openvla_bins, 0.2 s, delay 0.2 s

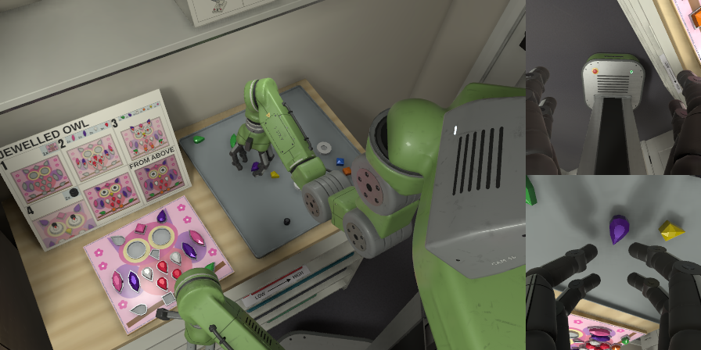R -36 -27 1413, -13 68 73, 92 36 -17, 32, tips 18 -24 147, 18 24 147, -18 24 147, -18 -23 146. L -122 344 1067, -5 54 84, 11 -83 54, 126, tips 18 74 147, 18 -74 147, -18 -74 147, -18 74 147. Base. Camera 1224, 5 -54 -84

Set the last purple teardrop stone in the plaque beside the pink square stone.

128 129 130 128 128 128 64 128 128 128 128 128 128 128 128 128 128 128 128 128 128 128 128 128 128 255 128 128 128 128 128 128 128 128 128 128 128 128 128 128 128
